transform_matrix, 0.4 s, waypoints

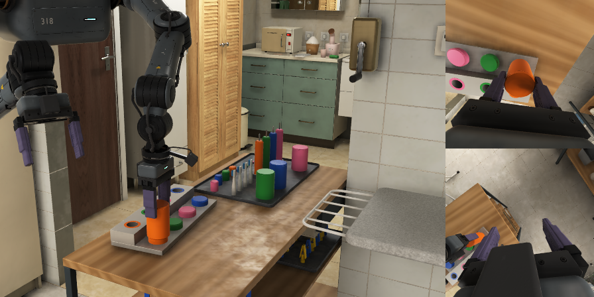R 507 -302 294, 44 -10 -89, -15 -99 3, 94. L 513 -46 104, 0 0 -100, 38 -92 0, 57. Camera 1459 -793 619, -67 69 -29, 72 70 1
right matrix: 0.886 -0.155 0.438 0.507 -0.124 -0.987 -0.097 -0.302 0.447 0.031 -0.894 0.294; gripper: 0.094
left matrix: 0.925 0.381 -0.002 0.513 0.381 -0.925 0.001 -0.046 -0.002 -0.002 -1.000 0.104; gripper: 0.057

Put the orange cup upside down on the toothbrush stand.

right matrix: 0.886 -0.151 0.438 0.507 -0.121 -0.988 -0.096 -0.302 0.447 0.032 -0.894 0.294
left matrix: 0.924 0.381 -0.001 0.513 0.381 -0.924 0.000 -0.046 -0.001 -0.001 -1.000 0.088; gripper: 0.054
